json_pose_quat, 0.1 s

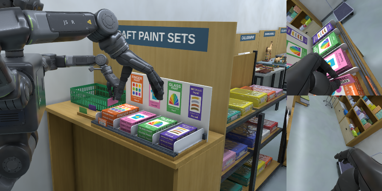R 382 -326 405, 0 0 -100, 100 0 0, 96, tips 15 -12 123, 21 106 124, 4 106 125, -13 107 122, -28 104 102. L 398 418 191, -1 9 -100, -66 74 8, 0, tips 15 -38 123, 17 -51 125, 7 -45 63, -10 -42 56, -22 -41 51. Base. Camera 221 -1077 613, 22 94 -26, 97 -22 2
{"right": {"position": [0.382, -0.326, 0.405], "rotation": [0.000, -0.707, -0.707, 0.000], "gripper": 0.096, "thumb": [0.015, -0.012, 0.123], "index": [0.021, 0.106, 0.124], "middle": [0.004, 0.106, 0.125], "ring": [-0.013, 0.107, 0.122], "little": [-0.028, 0.104, 0.102]}, "left": {"position": [0.398, 0.418, 0.191], "rotation": [0.011, -0.355, 0.934, 0.046], "gripper": 0.000, "thumb": [0.015, -0.038, 0.123], "index": [0.017, -0.051, 0.125], "middle": [0.007, -0.045, 0.063], "ring": [-0.010, -0.042, 0.056], "little": [-0.022, -0.041, 0.051]}, "base": [0.000, 0.000, 0.000]}

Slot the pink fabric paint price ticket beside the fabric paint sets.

{"right": {"rotation": [0.001, -0.707, -0.707, -0.001]}, "left": {"position": [0.411, 0.356, 0.186], "rotation": [0.010, -0.455, 0.890, 0.025], "thumb": [0.016, -0.047, 0.121], "index": [0.019, -0.041, 0.122], "middle": [0.007, -0.045, 0.062], "little": [-0.021, -0.042, 0.051]}}
